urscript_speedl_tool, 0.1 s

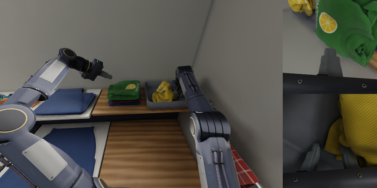R 260 431 591, 15 93 35, -88 -4 48, 37. L -192 276 563, 67 62 40, -67 74 -3, 0. Base. Head 17 36. Camera 1624, 0 58 81, 100 0 0

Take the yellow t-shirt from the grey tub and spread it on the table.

speedl(in_tool([0.000, 0.006, 0.003, 0.00, 0.00, 0.00]), a=5) # right
rq_move(180) # right
speedl(in_tool([0.000, 0.000, 0.000, 0.00, 0.00, 0.00]), a=5) # left
rq_move(255) # left
set_base([0.000, 0.000, 0.00])
set_head([0.00, 0.00])
